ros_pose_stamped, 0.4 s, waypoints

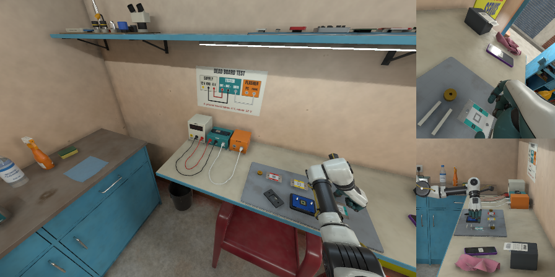R 503 -552 48, 8 -1 -100, -30 -95 -2, 35, tips 15 12 111, 15 81 112, 6 43 74, -10 40 66, -22 39 59. Base. Camera 85 -2 653, 82 4 -57, 4 -100 0
pose: {position: {x: 0.5026, y: -0.5522, z: 0.0481}, orientation: {x: -0.987, y: 0.153, z: -0.042, w: 0.001}}
gripper: {position: 0.0349}
thumb: {thumb_x: 0.0151, thumb_y: 0.0121, thumb_z: 0.1108}
index: {index_x: 0.0151, index_y: 0.0809, index_z: 0.1117}
middle: {middle_x: 0.0062, middle_y: 0.0432, middle_z: 0.0742}
ring: {ring_x: -0.0099, ring_y: 0.0402, ring_z: 0.0656}
little: {little_x: -0.0216, little_y: 0.0388, little_z: 0.0594}
base: {forward: 0.0000, left: 0.0000, turn_left: 0.000}

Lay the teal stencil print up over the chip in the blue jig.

pose: {position: {x: 0.5012, y: -0.5580, z: 0.0397}, orientation: {x: -0.981, y: 0.187, z: -0.046, w: 0.001}}
gripper: {position: 0.0352}
thumb: {thumb_x: 0.0150, thumb_y: 0.0119, thumb_z: 0.1108}
index: {index_x: 0.0151, index_y: 0.0810, index_z: 0.1117}
middle: {middle_x: 0.0062, middle_y: 0.0432, middle_z: 0.0743}
ring: {ring_x: -0.0099, ring_y: 0.0408, ring_z: 0.0648}
little: {little_x: -0.0214, little_y: 0.0389, little_z: 0.0594}
base: {forward: 0.0001, left: 0.0000, turn_left: 0.000}
